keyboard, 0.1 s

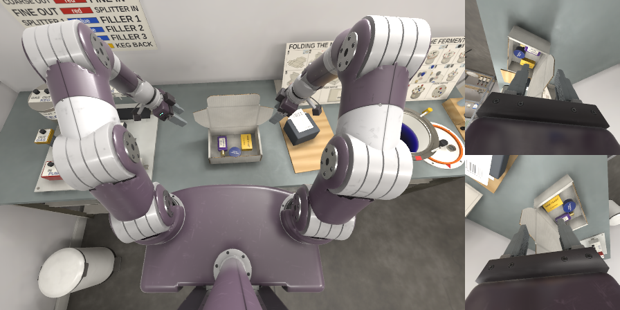R 168 622 450, -29 95 12, -38 0 -93, 59. L -199 638 445, 47 88 9, -30 6 95, 53. Base. Head 0 66. Camera 867, 0 91 41, 100 0 0

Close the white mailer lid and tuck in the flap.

R> d6 w22 i3 q7 j2 L> d14 r2 w13 i2 e4 l1
